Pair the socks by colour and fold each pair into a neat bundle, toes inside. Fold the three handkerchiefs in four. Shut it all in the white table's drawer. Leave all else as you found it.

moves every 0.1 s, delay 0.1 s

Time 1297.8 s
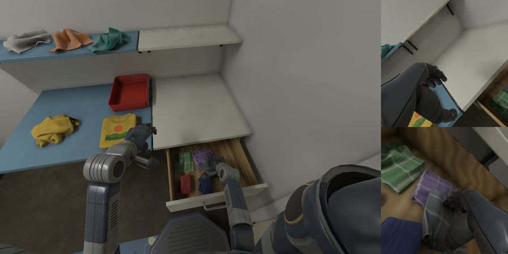C552 R533704334499600504483496598080t515500625i521593625m504595625r487593622l472593608e536631233 L461623329506594534483534408063t514492624i521415626m504414625r487414622l473412609e445634229 E490552

R499484499t500501500m500498500
R498482499
R498482500m500498500
R498482500
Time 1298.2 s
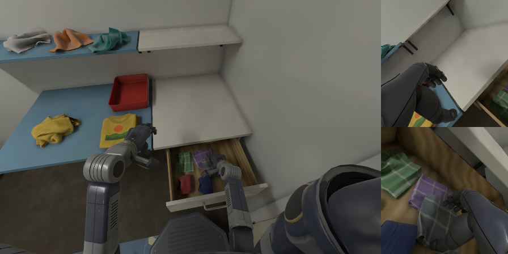C552 R533698334499600504483496598080t515499625i521594625m504595625r487594622l473593608e534630231 L461623329506594534483534408063t514492624i521415626m504414625r487414622l473412609e445634229 E490552

R497482499
R497482498
R497482499
R496482499
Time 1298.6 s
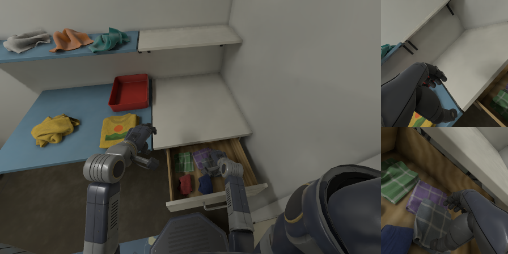C552 R533689334499600504483496599079t515500625i521594625m504594625r487594622l473593608e534629230 L461623329506594534483534408063t514492624i521415626m504414625r487414622l473412609e445634228 E490552

R496483499
R497485499
R497488499
R497491499
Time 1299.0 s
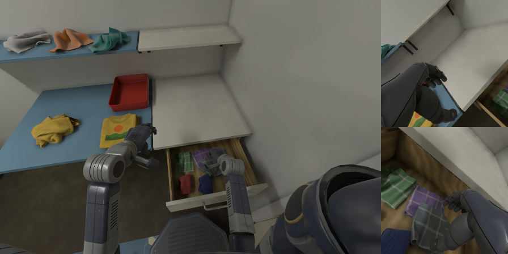C552 R532681334499600503483496599079t515500625i521594625m504594625r487594622l473593608e533629229 L461623329506594534483534408063t514492624i521415626m504414625r487414622l473412609e445634229 E490552

hold
hold
hold
E506501
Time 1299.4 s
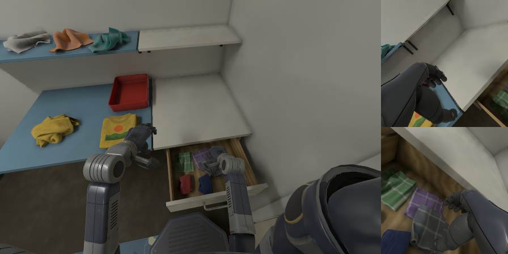C552 R531678333499600503483497598079t515500625i521594625m504594625r487594622l473593608e533629229 L461623329506594534483534408063t514492624i521415626m504414625r487414622l473412609e445634229 E490552

E523501
E549502
E579502
E608503
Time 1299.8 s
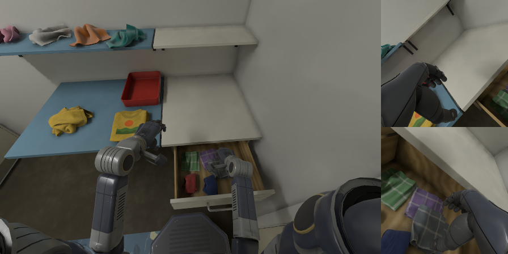C553 R537678324500600503491497600079t515500625i521594625m504594625r487594622l473593608e531628220 L467623325509594533476534409063t514492624i521415626m504414625r487414622l473412609e442634227 E497552

E631504
E648505
E658505
R499500500 E661505
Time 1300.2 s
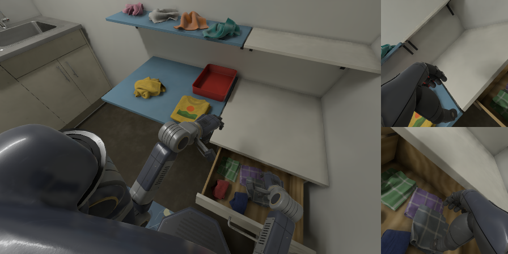C553 R580676295501600503543497590079t515500625i521594625m504594625r487594622l473593608e522626208 L521621331524594524433534434063t514492624i521415626m504414625r487414622l473412609e450632259 E530553

E656505
E643505
E623504
E597503
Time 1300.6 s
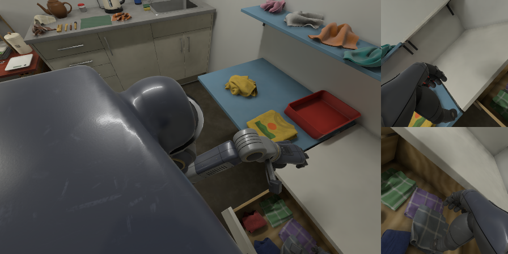C553 R603676234503600501591497542079t515500625i521594625m504594625r487594622l473593608e503627204 L580621300534594503406534492063t514492624i521415626m504414625r487414622l473412609e479632290 E565554

E566502
hold
hold
hold
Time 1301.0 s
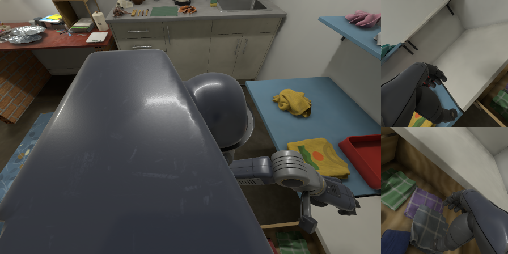C555 R602677192503600500600497508079t515500625i521594625m504594625r487594622l473593608e498627199 L604621262533594491409534525063t514492624i521415626m504414625r487414622l473412609e505632287 E585555

hold
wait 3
E497500
E482500
E457500
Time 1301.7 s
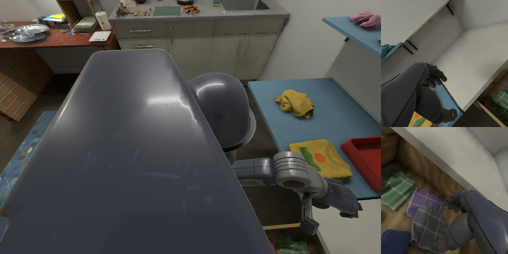C555 R602677191503600500600497507079t515500625i521594625m504594625r487594622l473593608e498627199 L604621261533594491410534526063t514492624i521415626m504414625r487414622l473412609e506632287 E586555

E427500
E399500
E374500
E355500
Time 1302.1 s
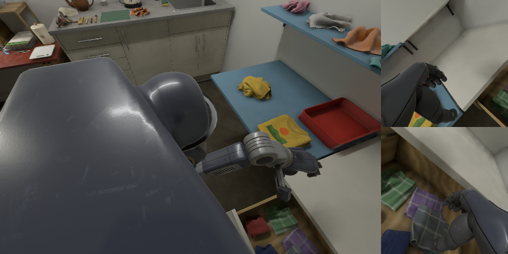C555 R606675219503600501594497534079t515500625i521594625m504594625r487594622l473593608e503626199 L589620287534594500406534500063t514492624i521415626m504414625r487414622l473412609e488631286 E567555

E342500
E336500
E338500
E347500
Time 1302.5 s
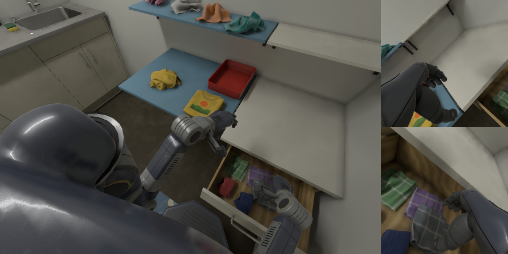C555 R588675285502600503553497585079t515500625i521594625m504594625r487594622l473593608e520626206 L533620328527594521426534442063t514492624i521415626m504414625r487414622l473412609e453631265 E532555

E363500
E385500
E413500
E445500
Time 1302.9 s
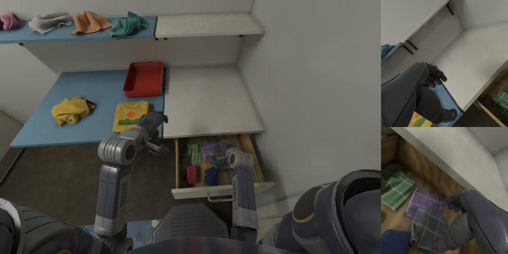C555 R539677324500600503493497600079t515500625i521594625m504594625r487594622l473593608e530627220 L469622326509594533474534410063t514492624i521415626m504414625r487414622l473412609e442633229 E496555

hold
hold
hold
hold
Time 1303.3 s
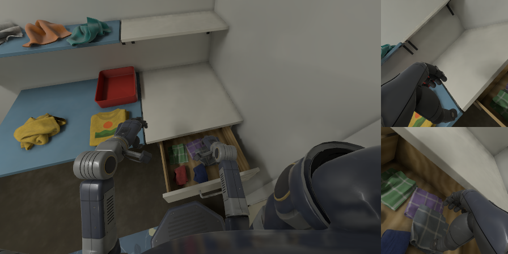C555 R521676336499600503474497596079t515500625i521594625m504594625r487594622l473593608e533626232 L452620325503594534492534406063t514492624i521415626m504414625r487414622l473412609e445631223 E485555

hold
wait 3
Re507502501
Re512503501
Re513502502
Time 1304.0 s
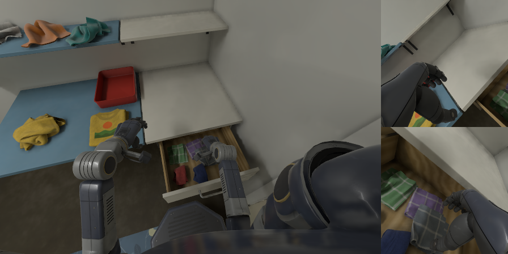C555 R521676336499600503474497596079t515500625i521594625m504594625r487594622l473593608e534626232 L452620324503594534492534406063t514492624i521415626m504414625r487414622l473412609e445631223 E485555

Re513502502
R499499499t500504500i500495500m500495500r500496500l500494501
R498493499502500500500t500511500i500488500m500488500r500489500l500487501e505500498
R498487498504500501500i500488500m500488500r500489500l500488501
